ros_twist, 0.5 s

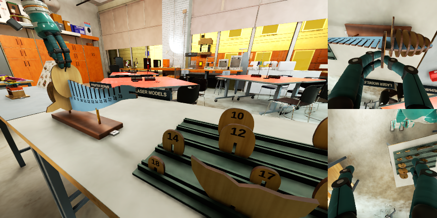R 291 -329 1333, 0 0 -100, 0 100 0, 126, tips 0 -75 146, 12 74 147, -12 74 147. L 292 654 1068, 17 -7 -98, -17 98 -10, 0, tips 0 9 145, 12 -8 146, -12 -8 146. Base. Head 41 20. Camera 178 61 1064, 71 62 -34, 66 -75 0

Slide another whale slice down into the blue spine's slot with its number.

right_twist: {linear: {x: 0.000, y: 0.000, z: 0.000}, angular: {x: 0.00, y: 0.00, z: 0.00}}
right_gripper: {position: 0.126}
right_thumb: {thumb_x: 0.000, thumb_y: 0.000, thumb_z: 0.000}
right_index: {index_x: 0.000, index_y: 0.000, index_z: 0.000}
right_middle: {middle_x: 0.000, middle_y: 0.000, middle_z: 0.000}
left_twist: {linear: {x: 0.000, y: 0.000, z: -0.060}, angular: {x: 0.00, y: 0.00, z: 0.00}}
left_gripper: {position: 0.000}
left_thumb: {thumb_x: 0.000, thumb_y: 0.000, thumb_z: 0.000}
left_index: {index_x: 0.000, index_y: 0.000, index_z: 0.000}
left_middle: {middle_x: 0.000, middle_y: 0.000, middle_z: 0.000}
cmd_vel: {linear: {x: 0.000, y: 0.000}, angular: {z: 0.000}}
head: {pan: 0.00, tilt: 0.00}
